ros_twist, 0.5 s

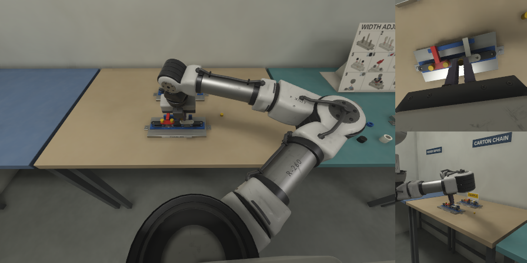R 668 33 68, 28 -1 -96, -5 -100 0, 12. Camera 246 -5 505, 62 -4 -78, -6 -100 0

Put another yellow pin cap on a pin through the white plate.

twist: {linear: {x: 0.000, y: 0.000, z: -0.008}, angular: {x: 0.00, y: 0.00, z: 0.00}}
gripper: {position: 0.000}
